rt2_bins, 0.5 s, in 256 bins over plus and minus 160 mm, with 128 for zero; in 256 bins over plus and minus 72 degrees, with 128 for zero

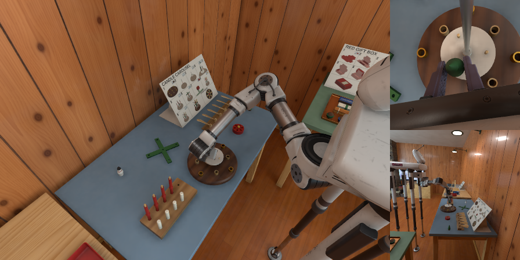R 658 -52 113, 15 -55 -82, -96 -26 0, 28. Base. Camera 310 548 990, 40 -57 -72, -82 -58 0

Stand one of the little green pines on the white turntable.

0 129 128 116 128 128 128 224 128 128 128
